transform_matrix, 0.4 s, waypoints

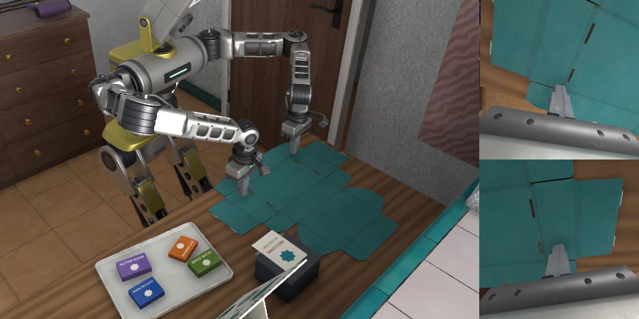R 453 -98 31, 0 0 -100, 0 -100 0, 0. L 456 176 31, 1 0 -100, 0 -100 0, 0. Base. Camera 1044 -919 928, -47 64 -61, 79 61 3
right matrix: 1.000 -0.001 0.002 0.453 -0.001 -1.000 0.005 -0.098 0.002 -0.005 -1.000 0.031; gripper: 0.000
left matrix: 1.000 -0.002 0.008 0.456 -0.002 -1.000 -0.003 0.176 0.008 0.003 -1.000 0.031; gripper: 0.000
base: 0.000 0.000 0.000

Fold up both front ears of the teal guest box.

right matrix: 1.000 -0.014 0.004 0.403 -0.014 -1.000 0.000 -0.132 0.004 0.000 -1.000 0.047
left matrix: 1.000 -0.013 0.007 0.444 -0.013 -1.000 -0.003 0.237 0.007 0.003 -1.000 0.047
base: 0.000 0.000 0.001
